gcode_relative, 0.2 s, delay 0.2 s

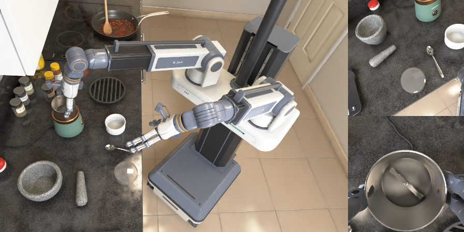R 615 -441 157, 26 -19 -94, -45 -89 6, 79, tips 0 -49 145, 12 47 147, -12 47 146. L 550 -75 272, 37 -62 -69, -93 -24 -29, 126, tips 0 75 145, 12 -74 147, -12 -74 147. Camera 935 250 1033, -54 -31 -78, -64 76 14

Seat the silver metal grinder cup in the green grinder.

T1 G91 G1 X-0.1 Y-0.7 Z-2.1 A0.8 B-0.5 C0.0 S64.1
T2 G91 G1 X-0.2 Y0.3 Z0.1
